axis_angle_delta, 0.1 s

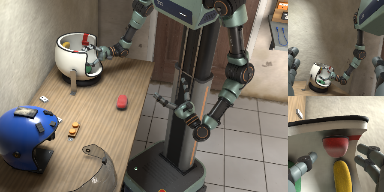R 252 -481 176, 98 -16 7, -8 -7 99, 69, tips 0 -43 145, 12 45 147, -12 41 147. L 252 156 345, -3 -88 47, -97 14 21, 126, tips 0 75 145, 12 -74 147, -12 -74 147. Base. Camera 1266 990 1321, -56 -55 -62, -73 67 7

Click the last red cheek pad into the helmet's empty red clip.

right position: -2.9 1.5 0.2; rotation: -0.72 0.26 0.65 12.3; gripper: 8.3; thumb: 0.0 -0.8 0.0; index: 0.0 0.5 0.0; middle: 0.0 0.9 0.0
left position: -0.1 0.0 0.0
base: 0.0 0.0 0.0
